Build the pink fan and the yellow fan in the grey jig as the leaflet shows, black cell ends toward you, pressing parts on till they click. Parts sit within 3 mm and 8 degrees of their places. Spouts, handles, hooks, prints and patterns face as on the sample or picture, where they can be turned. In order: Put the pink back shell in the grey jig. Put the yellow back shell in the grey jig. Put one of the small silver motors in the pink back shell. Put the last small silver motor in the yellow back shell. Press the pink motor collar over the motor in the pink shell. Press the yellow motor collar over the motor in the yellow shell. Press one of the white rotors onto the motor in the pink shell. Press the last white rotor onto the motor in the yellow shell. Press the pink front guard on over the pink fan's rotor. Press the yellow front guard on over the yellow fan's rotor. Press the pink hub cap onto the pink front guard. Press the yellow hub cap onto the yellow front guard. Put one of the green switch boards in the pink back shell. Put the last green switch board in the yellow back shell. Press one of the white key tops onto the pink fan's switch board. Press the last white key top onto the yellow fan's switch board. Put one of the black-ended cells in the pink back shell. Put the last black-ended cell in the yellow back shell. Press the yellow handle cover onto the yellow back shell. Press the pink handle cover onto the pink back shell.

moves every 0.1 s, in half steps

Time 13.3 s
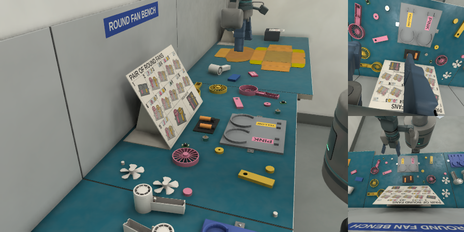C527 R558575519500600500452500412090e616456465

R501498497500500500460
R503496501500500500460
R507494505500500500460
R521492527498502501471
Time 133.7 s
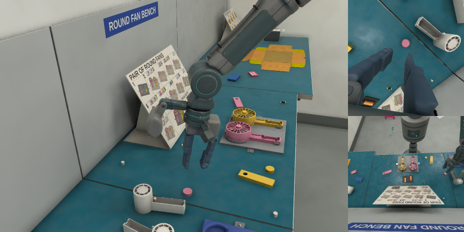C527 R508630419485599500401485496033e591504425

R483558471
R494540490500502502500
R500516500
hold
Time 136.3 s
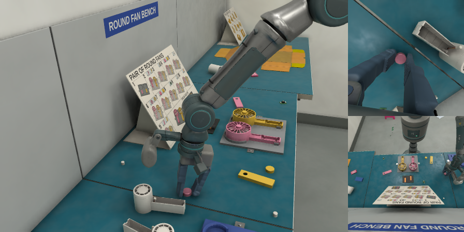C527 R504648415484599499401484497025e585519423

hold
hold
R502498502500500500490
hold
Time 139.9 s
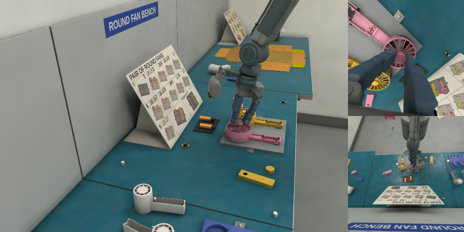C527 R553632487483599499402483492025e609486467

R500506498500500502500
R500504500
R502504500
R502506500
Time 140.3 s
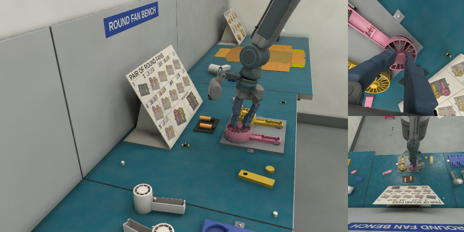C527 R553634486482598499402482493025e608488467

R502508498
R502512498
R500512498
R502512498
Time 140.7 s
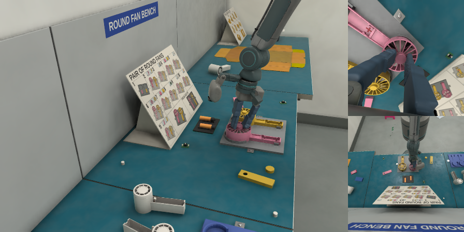C527 R553636486482598499402482492025e607489467

R502516498
R502520498
R502526498
hold
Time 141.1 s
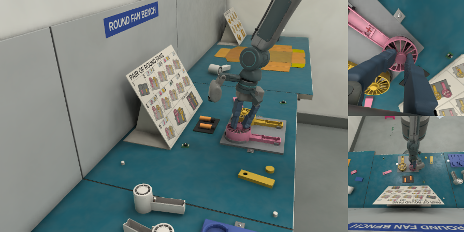C527 R553636486482598499402482493025e607489468

hold
R502512498
R502502498
R502500498
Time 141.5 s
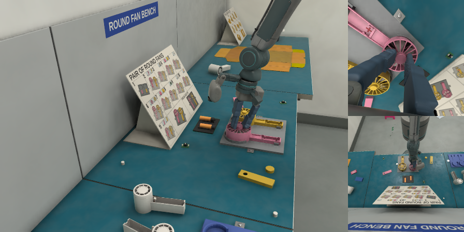C527 R553636486482598499402482493025e607489467

hold
R502500498
hold
R502498498
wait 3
R502498500500500500510
R502498500500500500505
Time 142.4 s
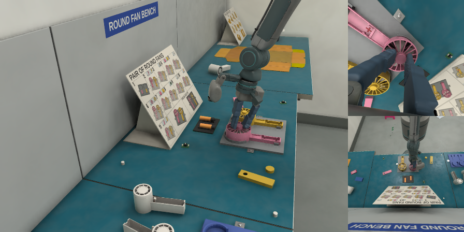C527 R553636486482598499402482492025e607489467

hold
hold
R502500500
hold
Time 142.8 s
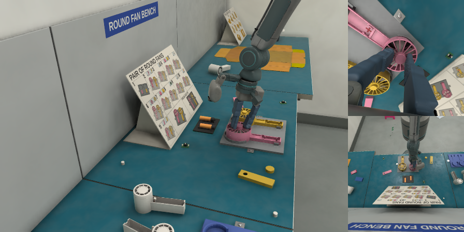C527 R553636486482598499402482492030e607489467

hold
R502494498
R502488498
R503470492500496500500
R508452481500488500500
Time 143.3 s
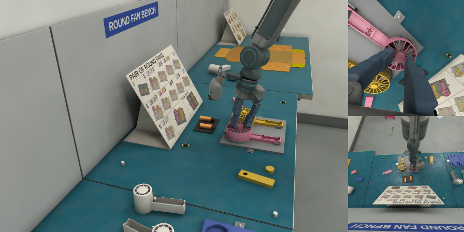C527 R553633486482598499402482492030e609487467

R521446450500464500500
R535454411500438500503
R541472388500420498500
R543488380501414498500
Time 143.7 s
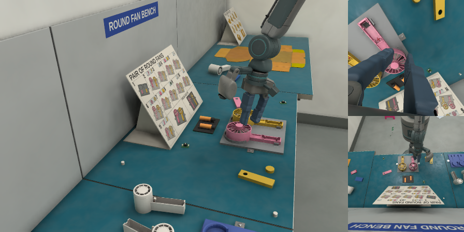C527 R559624470484598493413482455033e614477458

R545506379499412497500
R547520380500412497500
R543540389500420497500
R539556402499430498500
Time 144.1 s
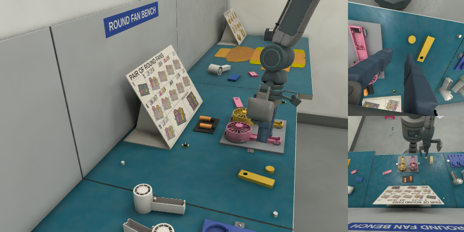C527 R568628446492599486455484412033e611477447

R527560435499450498500
R516552467498474501500
R506532490498492501500
R504512499
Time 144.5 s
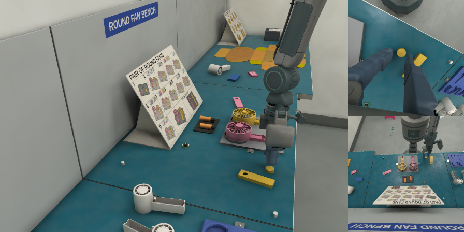C527 R572639436496599485477484404033e603484443

R502500500
hold
hold
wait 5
R502500500
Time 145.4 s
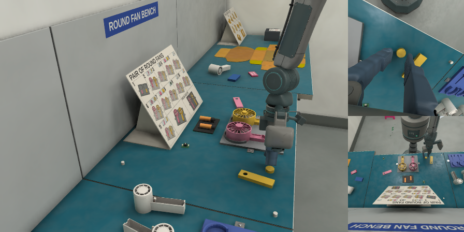C527 R572640436496599484477484404033e603485443

R503510495
R503518493
R503520495
R503518497
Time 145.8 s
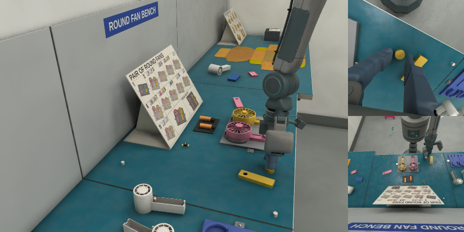C527 R571643435497599484477484404033e601487442

R504518499
R504516499
R502512500
R502504500
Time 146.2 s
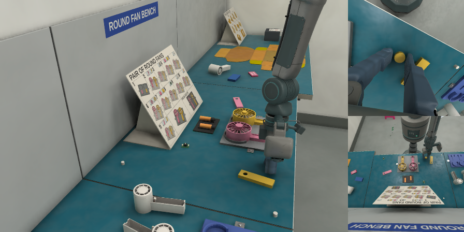C527 R572647435497599484477484404033e599491442

R502500501
R504500501500498502496
hold
R502500500500500500500
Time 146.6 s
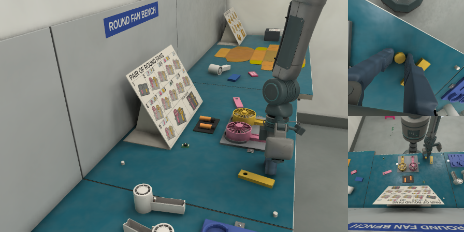C527 R572647435496599485478484404029e599491442

hold
R502498502500500500489
R504498501
hold
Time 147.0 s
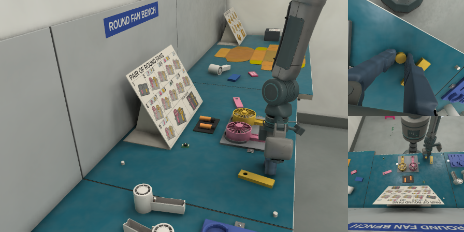C527 R572647435496599485478484404025e598491442

hold
hold
R502498502500500500490
hold
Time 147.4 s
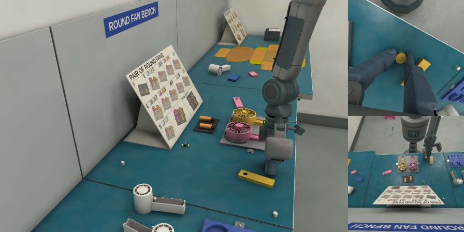C527 R572648435496599485477484404025e598491442

hold
hold
R502492500
R502486502
R503466512
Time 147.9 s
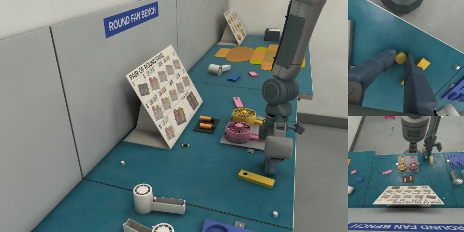C527 R571647435496599485478484404025e599490442

R502444528
R501438557498502500500
R497446587
R494460606
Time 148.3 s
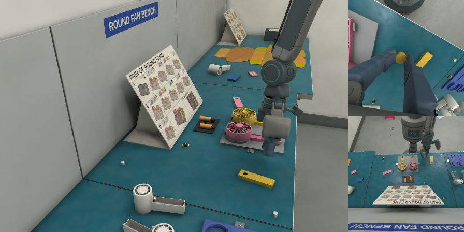C527 R571636443496599484477483404025e607482450

R493470611500502498500
R494478612
R494484612500502500500
R495488613
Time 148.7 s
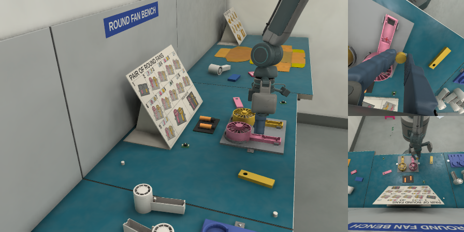C527 R569631467496598483476482405025e612482464

R493490613502504500500
R493492613
R494496611500502500500
R493500607
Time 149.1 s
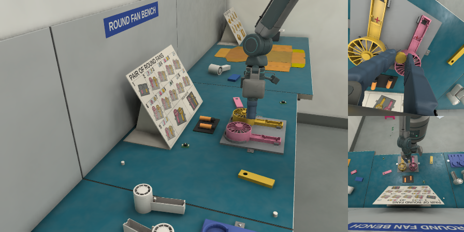C527 R567629493496598482474482405025e615486476

R492502603
R494504580502502499500
R497504552
R498502523
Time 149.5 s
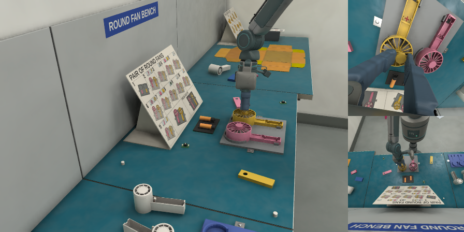C527 R566631511496598482473481406025e616492485

hold
R501498498
hold
hold
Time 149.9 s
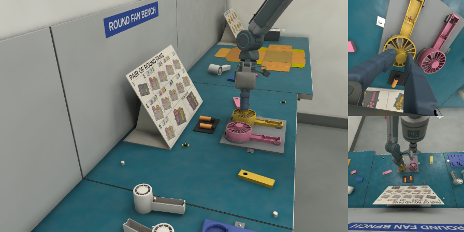C527 R566631512496598482473482405025e616493486

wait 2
R503506495501500504500
R505514495
R503514497501502504500
R501508498
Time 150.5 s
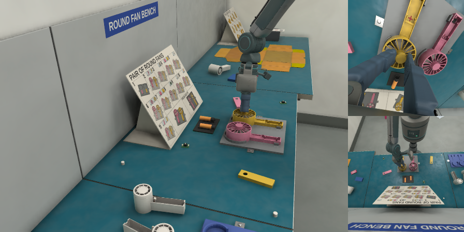C527 R566633512494598483473482405025e616493486

R501504498
R501504498
R501506498
R501508498
